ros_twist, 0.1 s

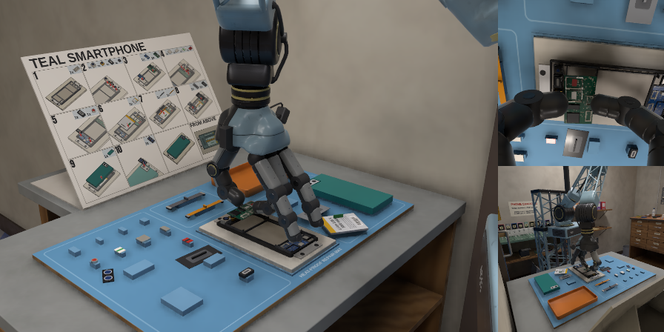R 511 -336 913, 1 0 -100, -95 32 -1, 22, tips 0 -25 158, 30 111 167, 0 20 161, -30 111 168. Camera 226 430 1308, 32 -87 -37, -94 -35 0

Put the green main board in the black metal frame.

twist: {linear: {x: 0.002, y: -0.002, z: -0.010}, angular: {x: 0.03, y: -0.01, z: -0.06}}
gripper: {position: 0.007}
thumb: {thumb_x: 0.000, thumb_y: 0.000, thumb_z: 0.000}
index: {index_x: 0.000, index_y: 0.000, index_z: 0.000}
middle: {middle_x: 0.000, middle_y: 0.000, middle_z: 0.000}
ring: {ring_x: 0.000, ring_y: 0.000, ring_z: 0.000}
